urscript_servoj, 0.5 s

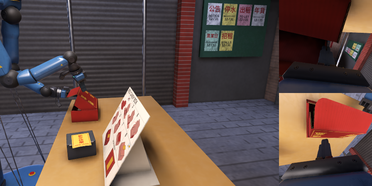R joints -11 10 105 16 -96 -7, 532 -62 197, 25 33 -91, -42 88 21, 0. L joints -30 -17 87 -105 -33 116, 486 118 115, 99 4 -15, -4 100 -5, 2. Torso joints 766. Base. Camera 638 -1332 502, 19 95 -26, 98 -19 1
servoj([-0.1994, 0.1766, 1.8301, 0.2812, -1.6737, -0.1260]) # right
rq_move(255) # right
servoj([-0.5179, -0.3007, 1.5253, -1.8341, -0.5695, 2.0248]) # left
rq_move(250) # left
set_torso([0.766])
set_base([0.000, 0.000, 0.0000])

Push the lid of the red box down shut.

servoj([-0.3294, 0.2399, 1.6722, 0.2729, -1.6282, -0.0698]) # right
servoj([-0.5153, -0.2984, 1.5235, -1.8285, -0.5652, 2.0221]) # left
rq_move(255) # left
set_base([0.000, 0.000, -0.0001])
